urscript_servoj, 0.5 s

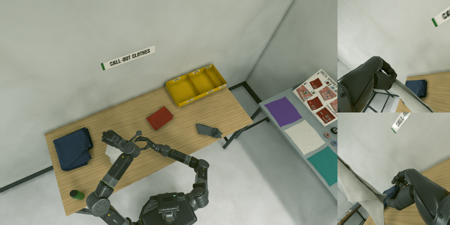R joints 42 33 -49 95 -12 4 137, 562 -13 189, 13 99 -2, 95 -11 30, 46, tips 15 19 124, 21 78 125, 4 81 125, -13 81 122, -27 83 110. L joints 148 16 -107 79 71 -95 81, 555 129 551, 45 27 -85, -73 -44 -53, 0, tips 13 -52 119, 17 -57 125, 4 -60 125, -12 -53 122, -27 -56 109. Torso joints 259. Base. Camera 9 60 1736, 40 -24 -88, -44 -90 4
servoj([0.7267, 0.5834, -0.8588, 1.6649, -0.2104, 0.0750, 2.3831]) # right
rq_move(133) # right
set_thumb([0.015, 0.019, 0.124]) # right
set_index([0.021, 0.078, 0.125]) # right
set_middle([0.004, 0.081, 0.125]) # right
set_ring([-0.013, 0.081, 0.122]) # right
set_little([-0.027, 0.083, 0.110]) # right
servoj([2.5831, 0.2739, -1.8719, 1.3858, 1.2383, -1.6539, 1.4145]) # left
rq_move(255) # left
set_thumb([0.013, -0.052, 0.119]) # left
set_index([0.017, -0.057, 0.125]) # left
set_middle([0.004, -0.060, 0.125]) # left
set_ring([-0.012, -0.053, 0.122]) # left
set_little([-0.027, -0.056, 0.109]) # left
set_torso([0.259])
set_base([0.000, 0.000, 0.0000])

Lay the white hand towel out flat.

servoj([0.9037, 0.4128, -0.8871, 1.2443, -0.2913, 0.5011, 2.3793]) # right
rq_move(144) # right
set_thumb([0.015, 0.018, 0.124]) # right
set_index([0.021, 0.074, 0.125]) # right
set_middle([0.004, 0.076, 0.125]) # right
set_ring([-0.013, 0.077, 0.122]) # right
set_little([-0.027, 0.078, 0.109]) # right
servoj([2.5839, 0.2753, -1.8712, 1.3895, 1.2391, -1.6550, 1.4162]) # left
set_thumb([0.020, -0.075, 0.105]) # left
set_index([0.020, -0.037, 0.116]) # left
set_middle([0.005, -0.049, 0.120]) # left
set_ring([-0.012, -0.054, 0.122]) # left
set_base([0.000, 0.000, -0.0001])
